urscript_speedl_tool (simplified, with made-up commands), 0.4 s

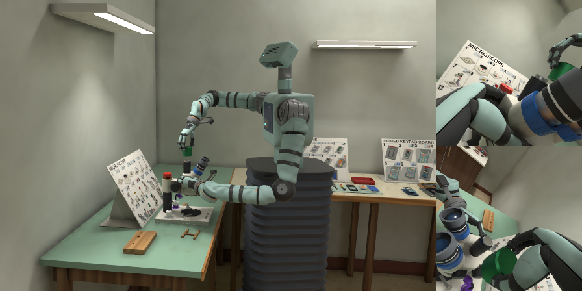R -139 314 1690, 0 100 1, -62 1 -78, 38, tips 12 14 104, 21 65 105, 5 65 105. L -116 441 1606, -1 13 99, 99 12 -1, 72, tips 12 4 105, 20 -82 106, 5 -79 107. Base. Camera 631, 0 17 98, 100 -2 0

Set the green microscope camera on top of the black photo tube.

right: speedl(in_tool([0.089, 0.100, -0.017, -0.01, -0.01, -0.18]), a=5)
right: rq_move(180)
right: set_thumb([0.000, 0.000, 0.000])
right: set_index([0.000, 0.000, 0.000])
right: set_middle([0.000, 0.000, 0.000])
left: speedl(in_tool([0.000, 0.000, -0.001, 0.00, 0.00, 0.00]), a=5)
left: rq_move(75)
left: set_thumb([0.000, 0.000, 0.000])
left: set_index([0.000, 0.000, 0.000])
left: set_middle([0.000, 0.000, 0.000])
set_base([0.000, 0.000, 0.000])
